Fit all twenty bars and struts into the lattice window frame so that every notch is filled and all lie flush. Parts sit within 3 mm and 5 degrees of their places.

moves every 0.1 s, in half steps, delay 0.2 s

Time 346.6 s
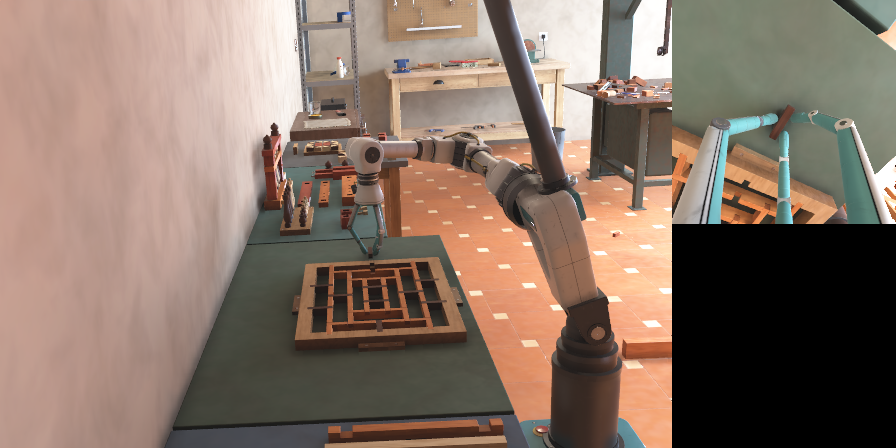C517 R516673737500600500600500499017t500485700i512508699m487508700e595611778

Rt500517493i481488491m519487491
Rt500523491i475484488m525484488
Rm520485489
Rt500523491i480485490m520485489
Rm520484489
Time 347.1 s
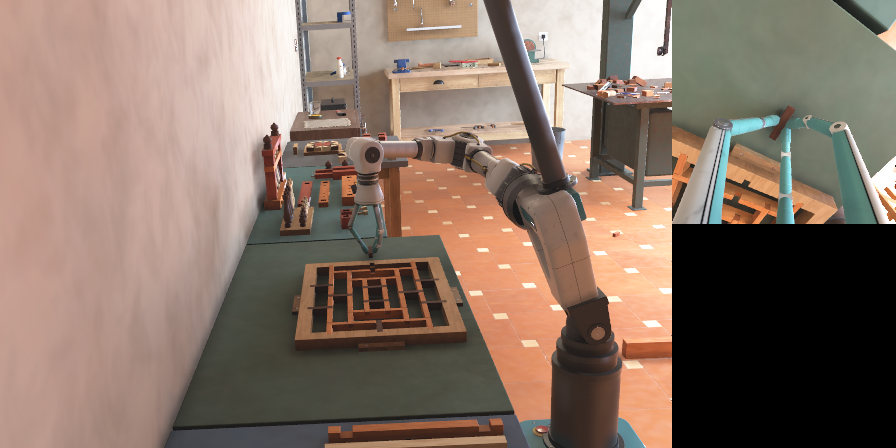C517 R516673737500600500600500499006t500487698i504506696m496506697e595611778

R502488496
R502472496
R501450494
R502432487
R502428465
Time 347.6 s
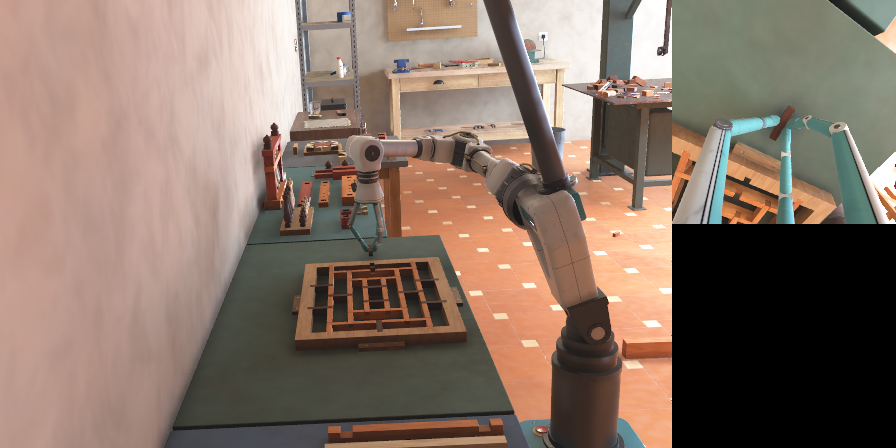C517 R516671736500600500600500499006t500487698i504506696m496506697e594611778

R501436433499500502500
R501452402501500503500i481484489e458456481
R501472384501500503500e447448475
R502488377501500503500
R502498377500500504500
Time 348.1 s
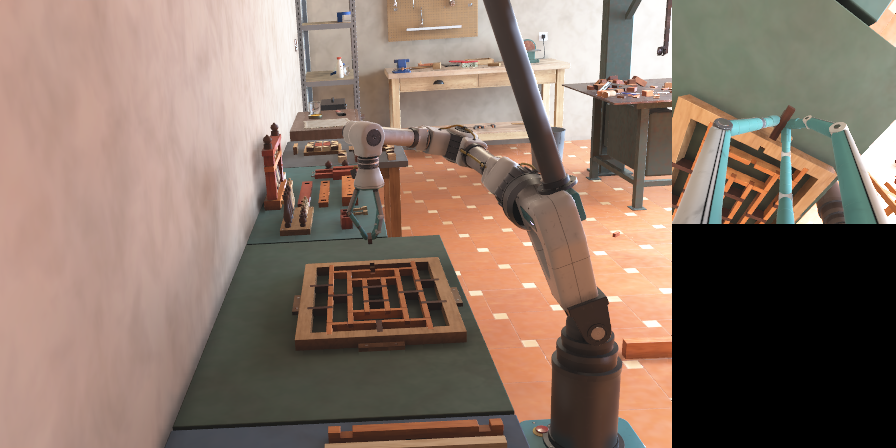C517 R516658723498600500600502500006t500487698i504506696m496506696e587603775

R503508389
R503516407
R501524431
R502528456e479494489
R503524477
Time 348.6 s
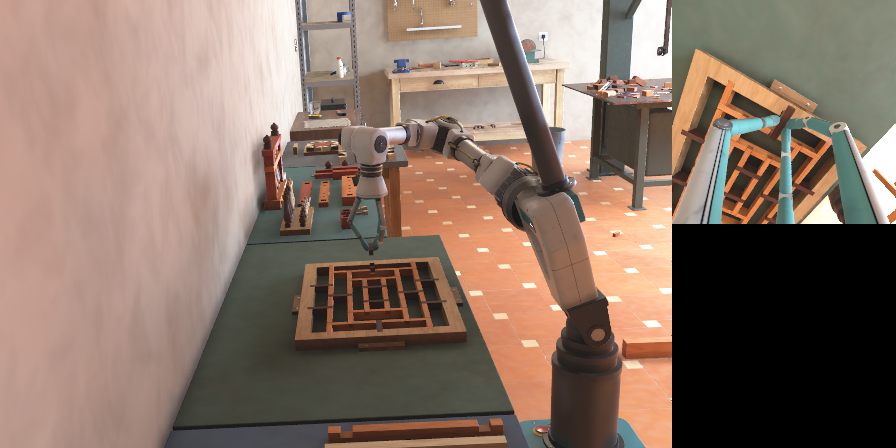C517 R516660702497600501600503499006t500487698i504506696m496506696e575595769

R501514489
R503504495499500502500
hold
hold
Ri481483489m520483489
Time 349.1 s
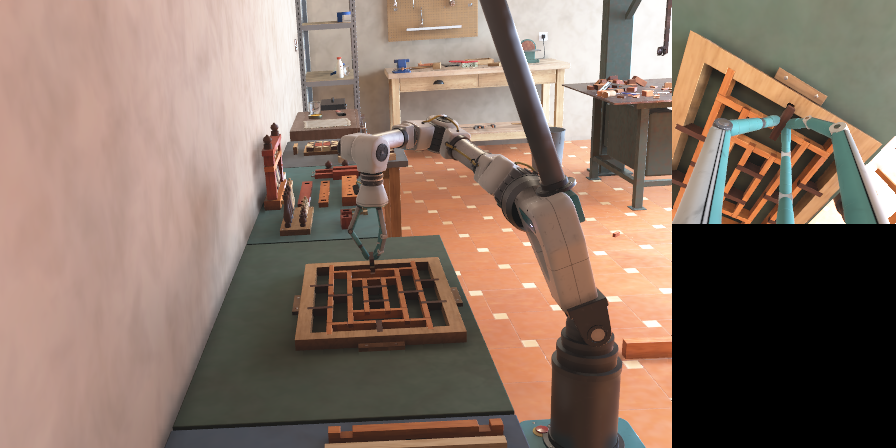C517 R516664699496600500600504499006t500487698i504506696m496506696e574595768

R501498498
R504506497509500500500
R505514496516502499500
R505516494516502499500
R505512494
R505508496504500500500
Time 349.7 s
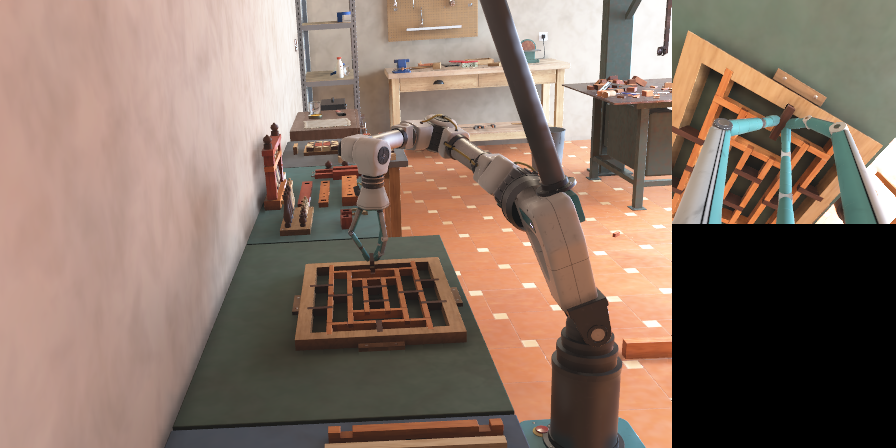C517 R516666699496600506600504499006t500487698i504506696m496506697e571593766

R503504495
R501504494
R502506496
R503508499499500502500
R501510503i480485489m520485489
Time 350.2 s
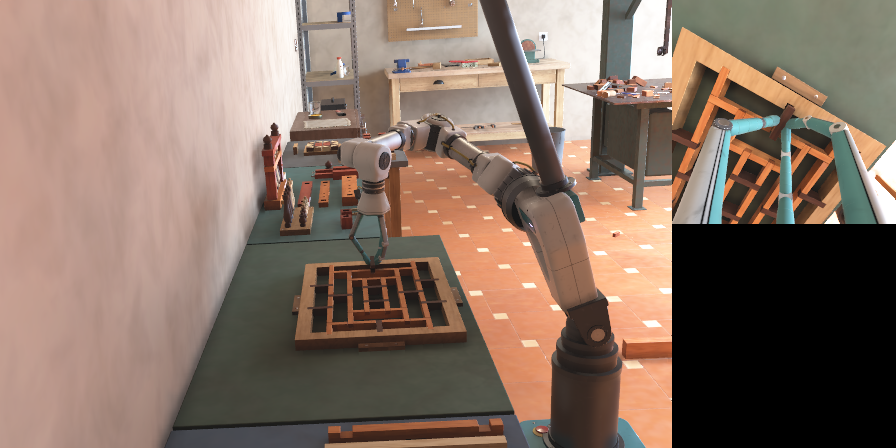C517 R516667698497600508600504499006t500487698i504506696m496506697e569593765

hold
R499504502498500499500
R496498498
R496498498
R496500498497496501500
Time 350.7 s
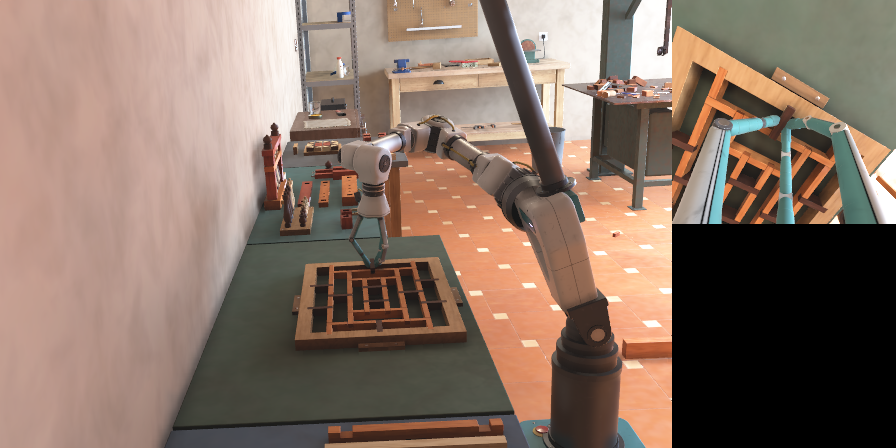C517 R516669699496600507600504499006t500487698i504506696m496506696e570594766

R499502497495494502500
R500502496495498502500
R502500496496504500500
R504500497497508501500
R505500498497510501500
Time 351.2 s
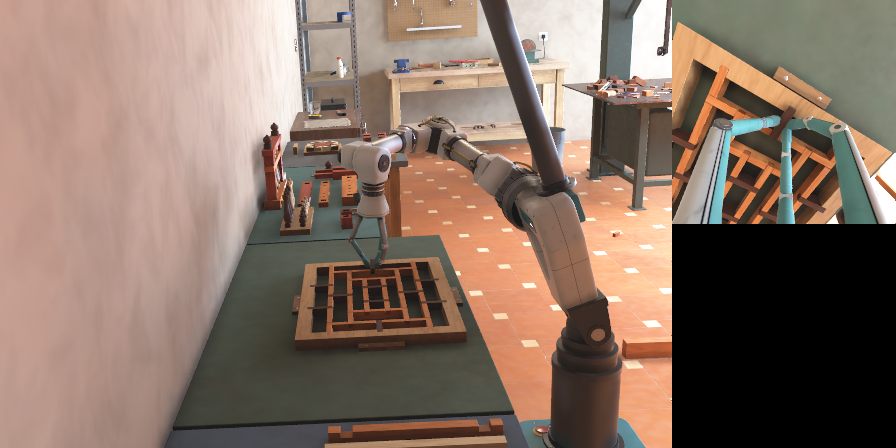C517 R516670698496600505600504501006t500488698i504507696m496507697e571595767

R504500500496506500500
R504502502493500501500
R501506503493496501500
R501508503496494500500
hold
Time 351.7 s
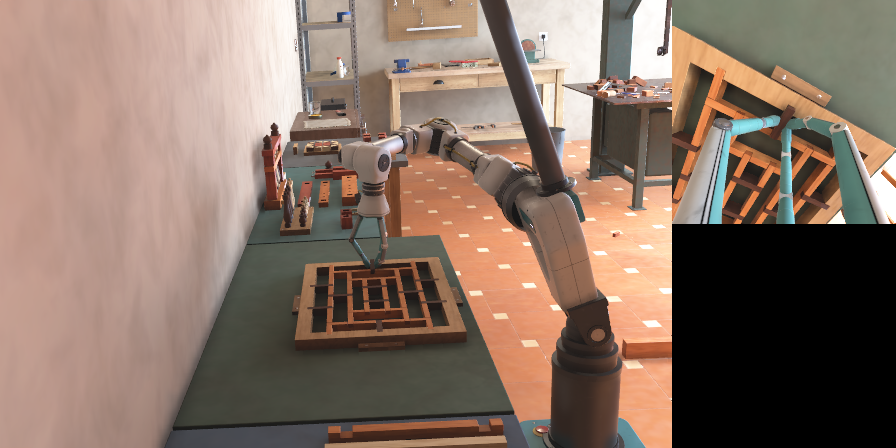C517 R516670698496600502600504497006t500487698i504507696m496507697e572597768

hold
R501506503
hold
hold
R502496501i481484490
R502486501
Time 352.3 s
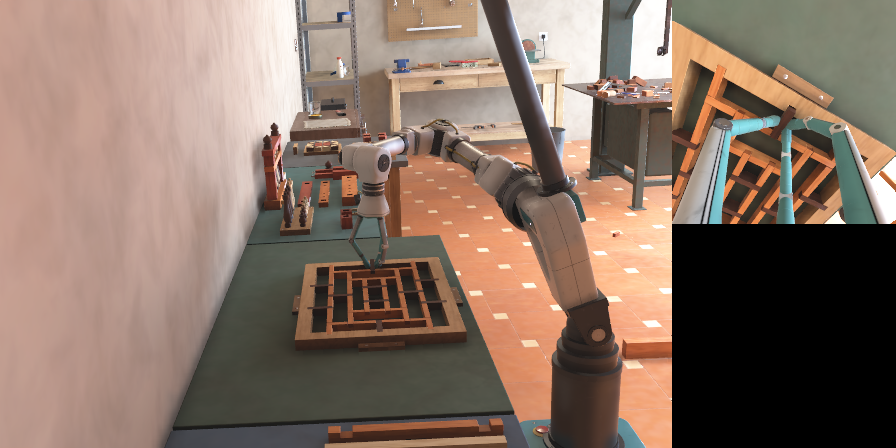C517 R516671698496600500600504499006t500488698i503507696m496507697e573598769

R502474501
R502466501e508488502
R501462498
R501466498
R502476496500500500500
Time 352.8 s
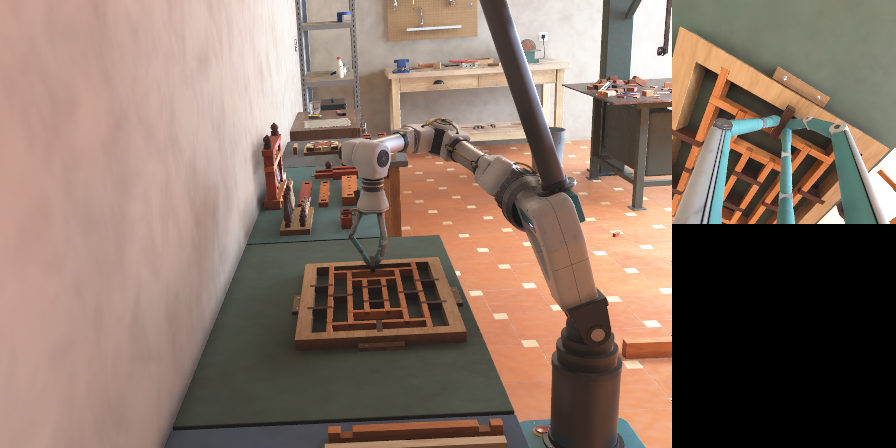C517 R516666699496600500600504499006t500488698i504507696m496507697e574596769

hold
hold
hold
hold
R503500499496498500500
R504502500494498499500
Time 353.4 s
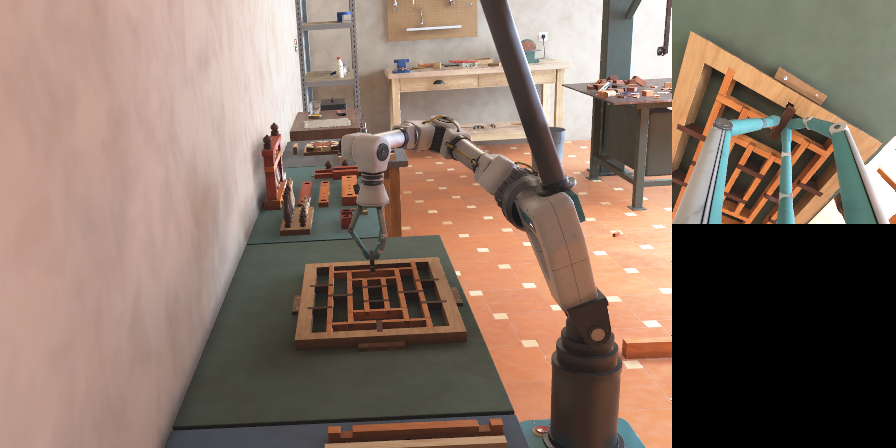C517 R516664699496600500600504499006t500488698i504507696m496507697e574595768

R504508500494498499500
R505514498496498500500
R504516497
R504512497
R502506496
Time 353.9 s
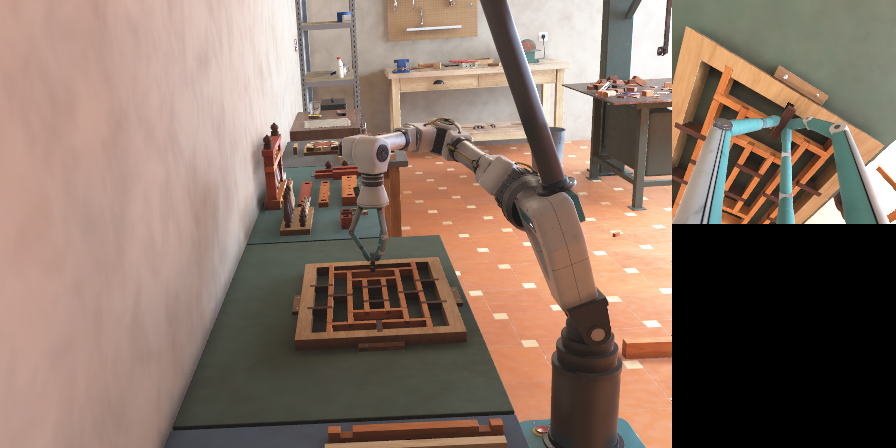C517 R516665699496600496600504500006t500488698i504507696m496507697e575597769

R501502494
R501504494
R502508496
R503510499498500499500
R502510501
